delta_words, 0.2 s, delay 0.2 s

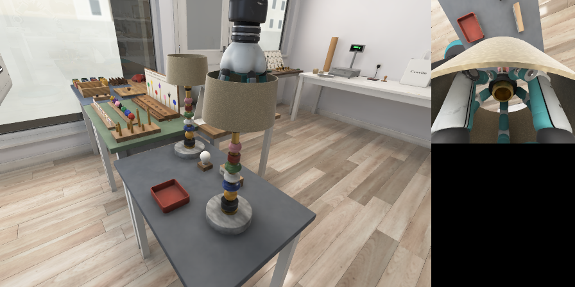R 62 162 478, 0 100 0, 81 0 -59, 48, tips 0 -32 146, 30 -11 147, 20 24 147, -17 27 147, -31 -9 146. Base. Camera 528, 2 48 88, 100 -4 0

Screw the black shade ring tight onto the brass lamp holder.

R right 0 ccw 1 open 1t500499500i501501500m499502500r499500500l499499500 B500500500
